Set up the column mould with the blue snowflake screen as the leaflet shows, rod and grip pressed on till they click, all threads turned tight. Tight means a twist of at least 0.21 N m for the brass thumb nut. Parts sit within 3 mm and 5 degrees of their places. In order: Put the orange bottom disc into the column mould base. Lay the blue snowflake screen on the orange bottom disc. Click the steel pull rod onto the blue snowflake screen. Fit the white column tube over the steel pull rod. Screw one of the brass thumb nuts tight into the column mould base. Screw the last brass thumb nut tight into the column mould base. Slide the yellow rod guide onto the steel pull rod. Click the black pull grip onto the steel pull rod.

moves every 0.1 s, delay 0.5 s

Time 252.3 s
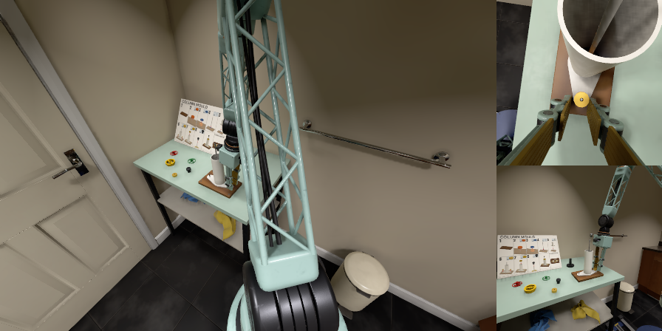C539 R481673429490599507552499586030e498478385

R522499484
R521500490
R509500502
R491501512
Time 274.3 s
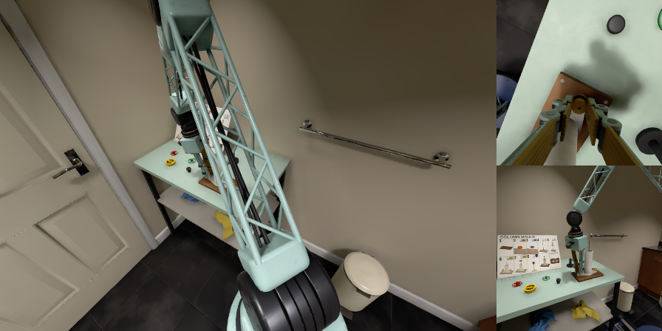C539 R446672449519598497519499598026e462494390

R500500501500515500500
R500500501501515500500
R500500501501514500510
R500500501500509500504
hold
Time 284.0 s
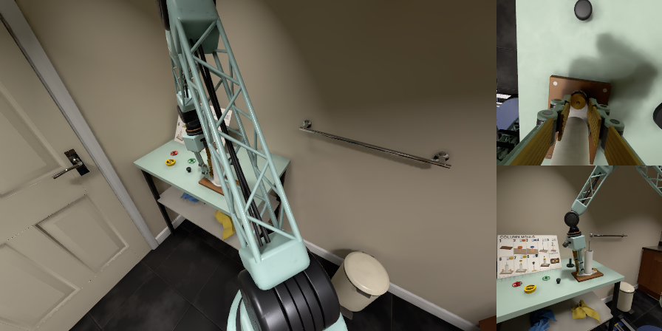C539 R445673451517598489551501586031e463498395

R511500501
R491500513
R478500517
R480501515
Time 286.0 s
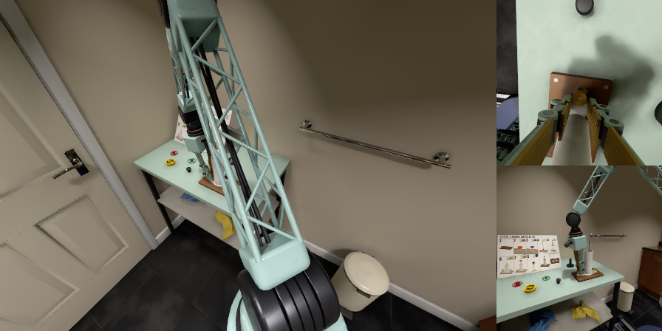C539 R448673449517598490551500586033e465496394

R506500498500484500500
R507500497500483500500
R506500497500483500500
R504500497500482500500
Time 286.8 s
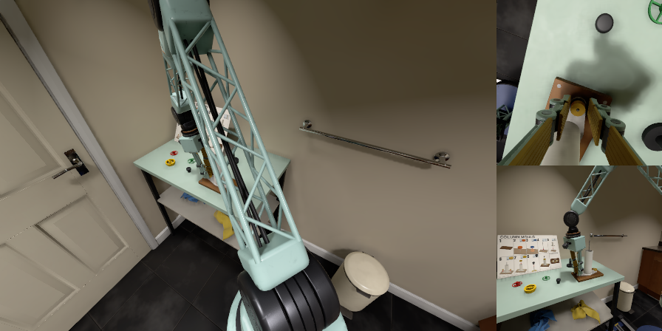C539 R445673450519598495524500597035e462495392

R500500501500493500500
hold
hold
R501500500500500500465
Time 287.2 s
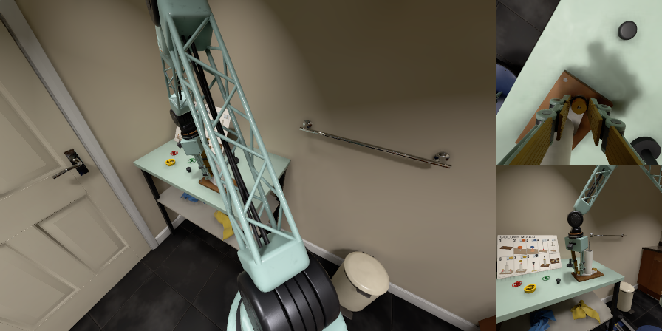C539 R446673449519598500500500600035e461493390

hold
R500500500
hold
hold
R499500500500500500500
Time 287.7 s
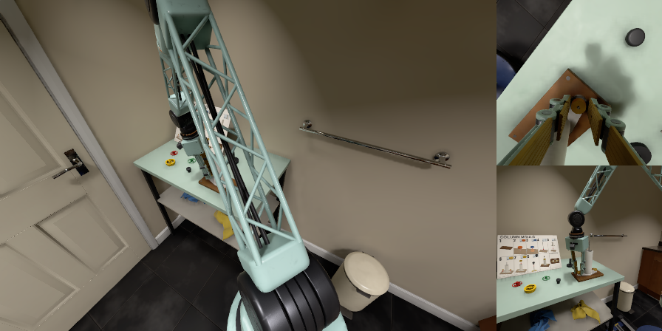C539 R446673449519598501494500600035e462493389

hold
hold
R500500501500507500500
R500500501500515500500
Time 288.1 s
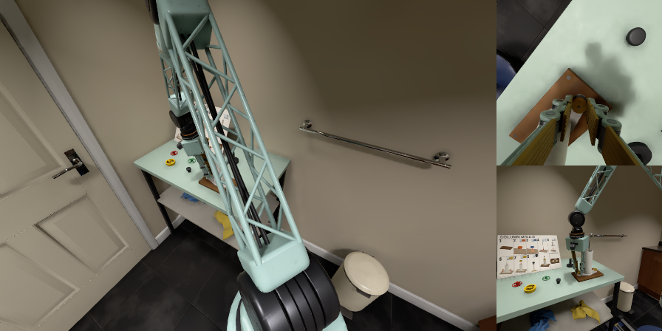C539 R446673449520598501494500600026e461493389

R500500501500518500500
R500500501501517501500
R500500501501518501500
R500500501501519500500
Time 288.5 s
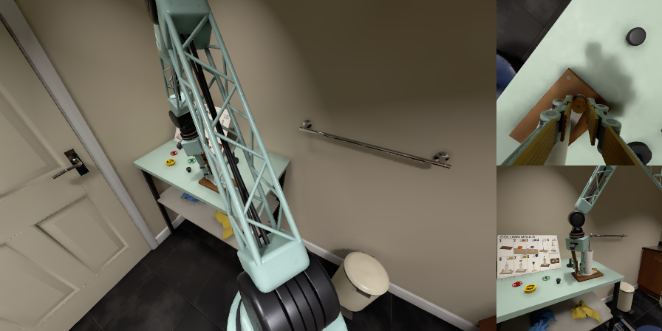C539 R446673449520598501498500600026e461493389

R500500501501519499500
R500500501501517500500
R501500500501511500500
hold
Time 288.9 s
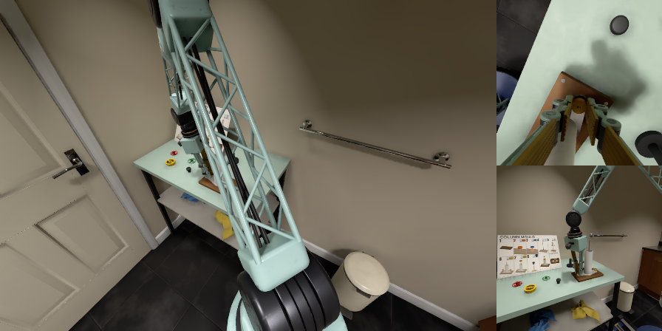C539 R446673449519598495522501597025e462495392

hold
R501500500500508500500
R501500501500515500500
R501500501500518500500
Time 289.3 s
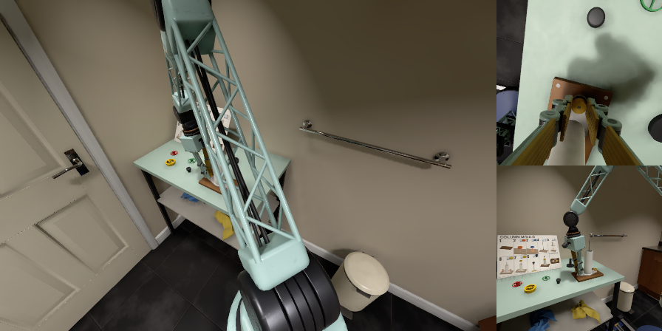C539 R446673450518598491543500590027e463496393

R500500501501518500500
R500500501501518500500
R500500501501518500500
R500500501500518500500
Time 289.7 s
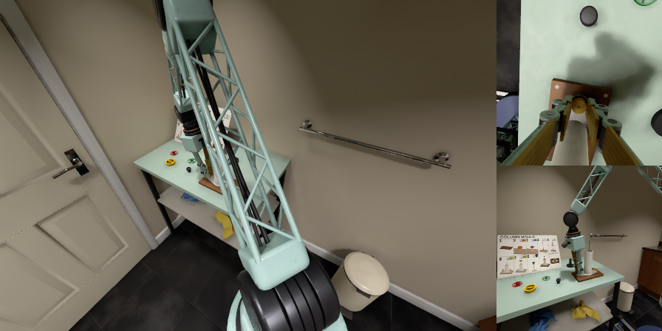C539 R446673450517598489553500585027e464497394

R501500500501516500500
R501500500501510500500
hold
hold
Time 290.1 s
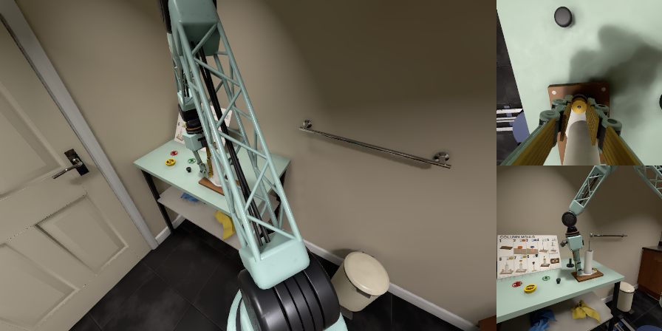C539 R446673450514598485573500568027e466498396

R500500500500505500500
R500500500500510500500
R500500500500513500500
R500500501500513500500
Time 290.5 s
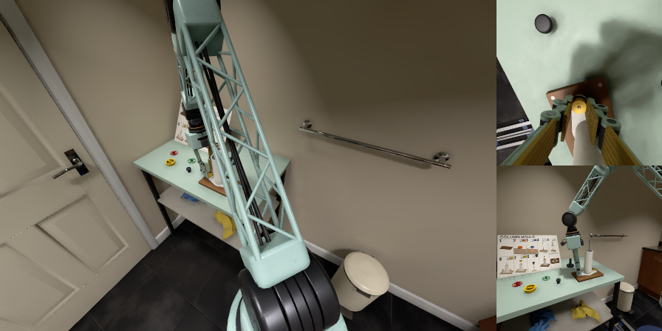C539 R446673450511598484583500556025e467498397

R500500500500509500500
hold
hold
R500500499500501499514
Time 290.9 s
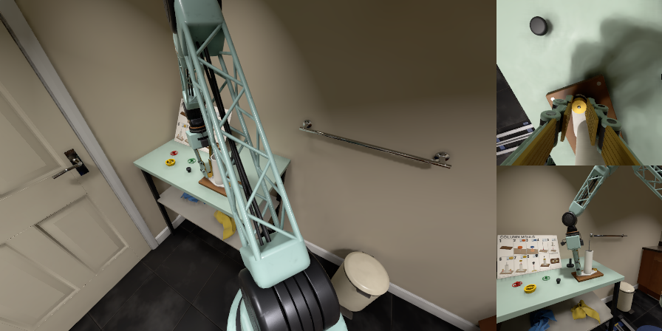C539 R446673450509598482588500547026e468498398

hold
hold
hold
hold
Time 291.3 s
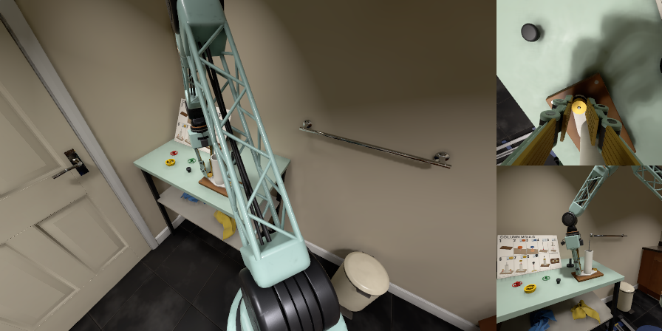C539 R446673450508598482591500541026e469498398

hold
hold
hold
R500493500
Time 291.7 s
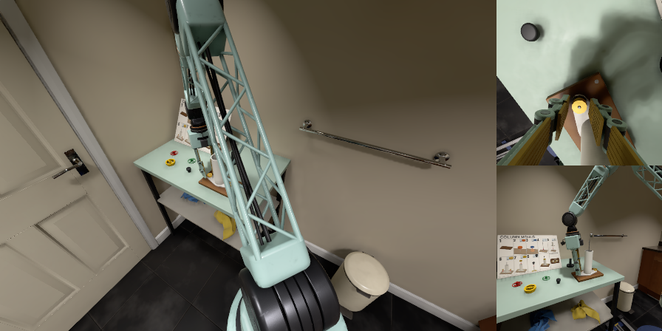C539 R446673450508598482592500540040e469498398

R499486501
R492481505501500501500
R482482510502500501500
R470485515502500501500
R460487520502500501500
R454492524503500501500
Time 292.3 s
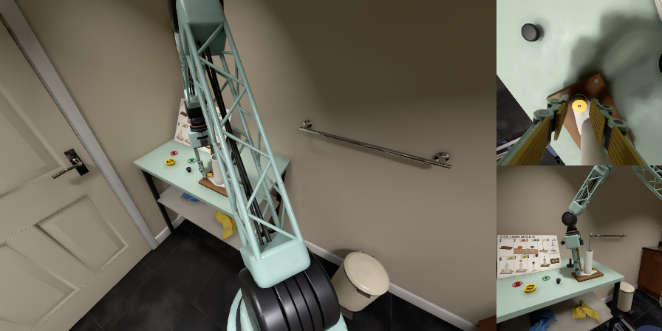C539 R446670450508598482592500540040e469496397

R453495524504500502540
R453497524505500502500
R453498525505500503500
R452501525505500503500
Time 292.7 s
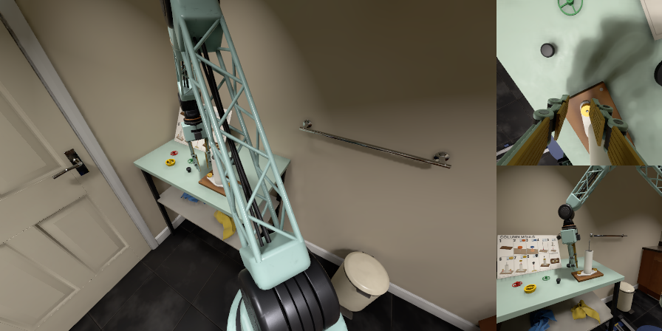C539 R435663456507599485592500540040e465496394

R453502525505500503500
R452503525506500504500
R453505524506500504500
R457506522505500503500
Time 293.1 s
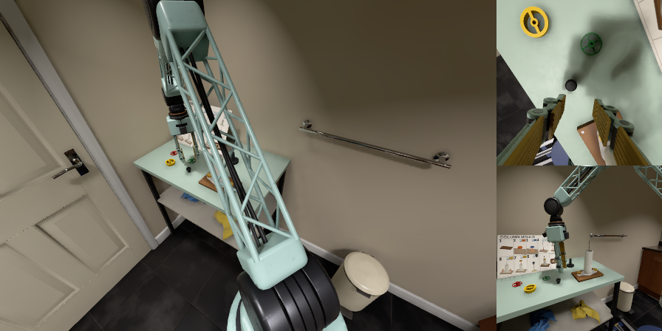C539 R415661467506599490592499540068e456503396

R462508520504500503500
R469509517504500503500
R477510512
R487510507
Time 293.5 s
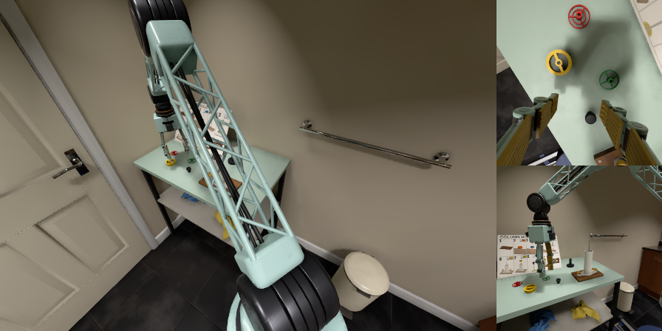C539 R395662477503600495592499540080e445512398

R495509504
R499505501
R500503500
hold
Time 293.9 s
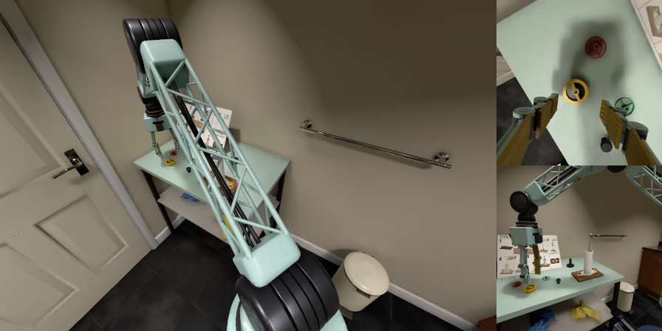C539 R381665484502600498592499540080e438522401

hold
R500506500
R500513500
R500520500
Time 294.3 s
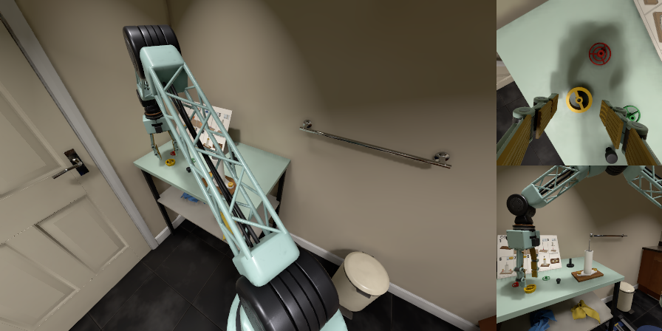C539 R380668484501600499592500540080e438524401

R500521500501500500500
R500517500
R500510500
R500505500
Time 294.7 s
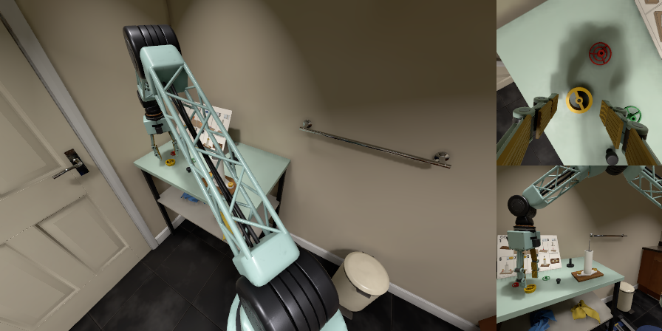C539 R380670484500600500592500540080e437525402

hold
hold
R500500500500500500460
R500500500500500500460
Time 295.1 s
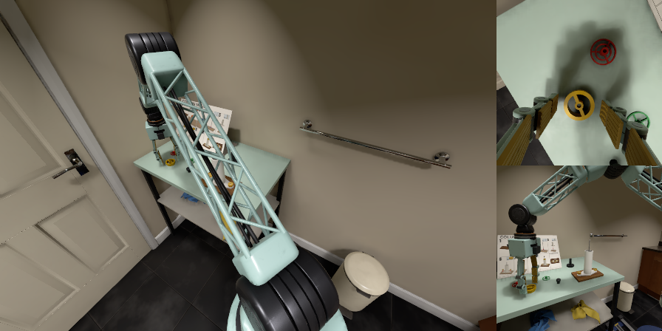C539 R380677484500600500592500540080e436528403

R500500500500500500460
hold
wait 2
R500500500500500500460
R500500500500500500460
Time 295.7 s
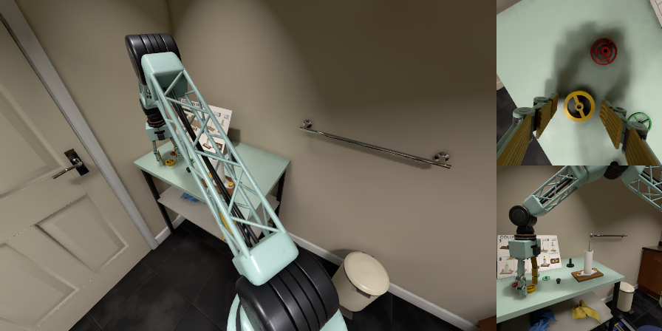C539 R380678484500600500592500540080e436528403

R500500500500500500490
R500500500500500500490
R500500500500500500490
hold
hold
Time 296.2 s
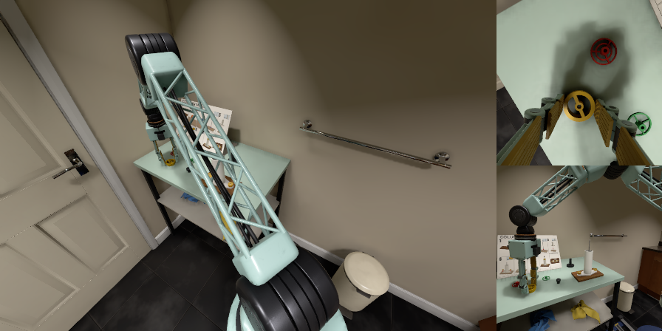C539 R380678484500600500592500540057e436528403

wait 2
R501495500
R502490499
R508481495
R516475491
R525467486499499500500
R531463484
R534462482498499499500
R534462482
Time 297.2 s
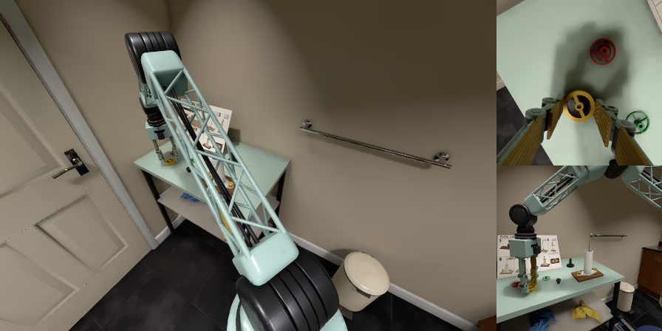C539 R381675484500600501592500540057e438525402

R534463481498499498500
R535463481498498498500
R536464481
R536465481498499498500
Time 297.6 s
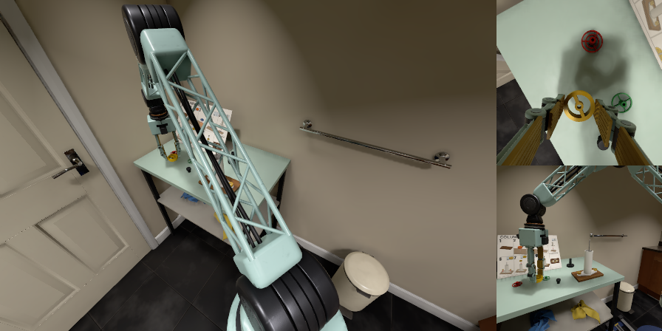C539 R392661478499600502591500541057e447507394

R536465480498499498500
R536465480498498498500
R536466480
R537467480498499498500
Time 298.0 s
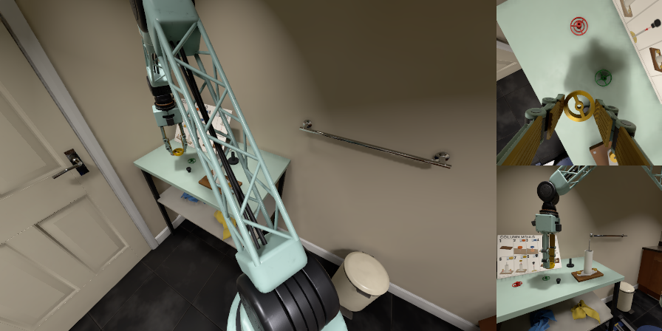C539 R406645470499600502590500543057e459491385

R538467480498499498500
R538468479
R539469479498499499500
R539470479498498499500
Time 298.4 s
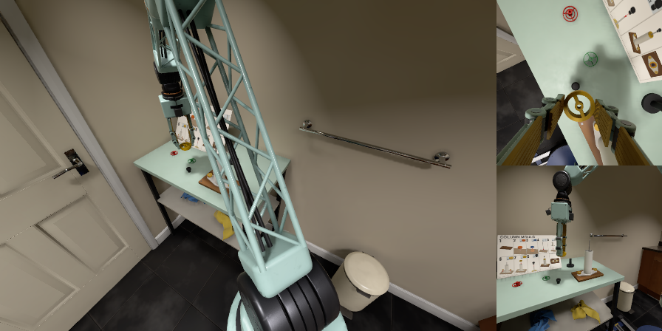C539 R421631462499600502589500545057e470477374

R539472479
R538476480498499498500
R535484482
R529492485
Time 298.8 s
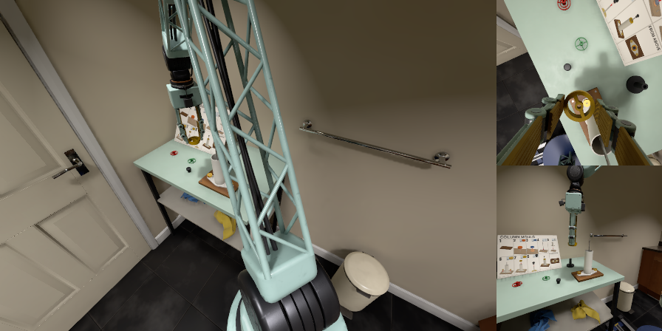C539 R438617453499600502589500546057e482465361

R521504490
R513513494
R505516497
R502512499
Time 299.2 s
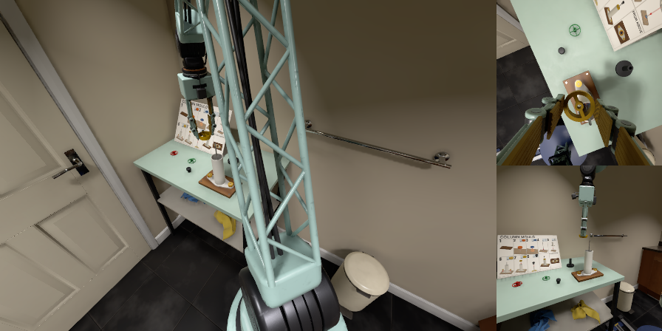C539 R452607445498600502588500548057e491459352

R500506500
hold
hold
hold
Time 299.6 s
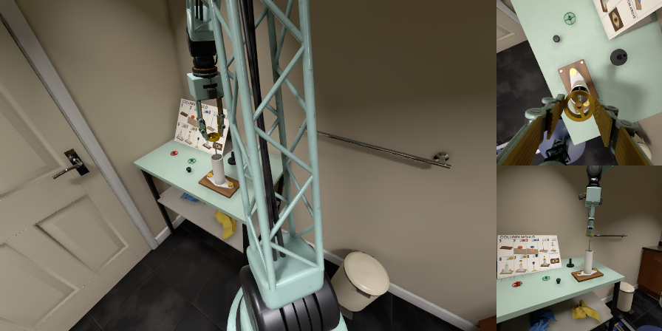C539 R462608440499600501588500548057e495457349

R500500500500499500500
R501501500
R501503500500499500500
R500504500
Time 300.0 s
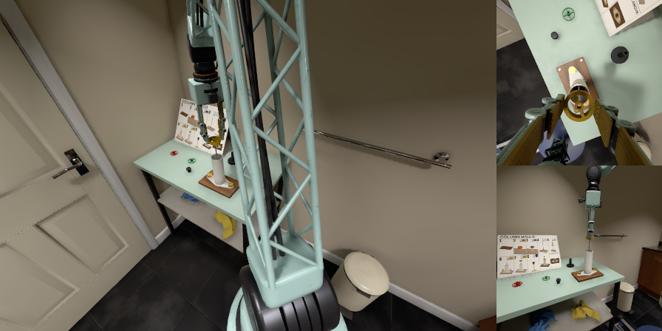C539 R462611440500600500588500548057e494457350

R500504500
R500504500
R500504500
R500504500
